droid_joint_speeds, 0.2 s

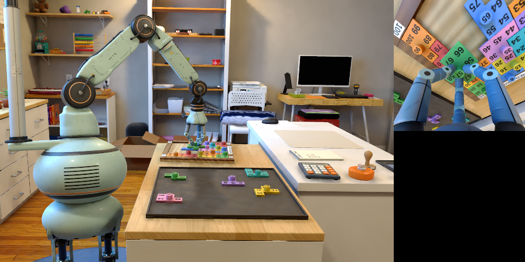R joints 83 39 102 17 40 -1, 32 -507 795, 0 1 -100, -8 -100 -1, 16, tips 0 -16 147, 14 8 147, -14 8 146. Torso joints 190. Base. Camera -1521 -6 1197, 93 -30 -21, -30 -95 2

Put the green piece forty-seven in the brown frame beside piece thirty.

[-0.28, 0.11, -0.23, -0.09, 0.07, 0.40, 0.99, 0.000, 0.000, 0.000, 0.000, 0.000, 0.000, 0.000, 0.000, 0.000, 0.000, 0.000, 0.000, 0.00]
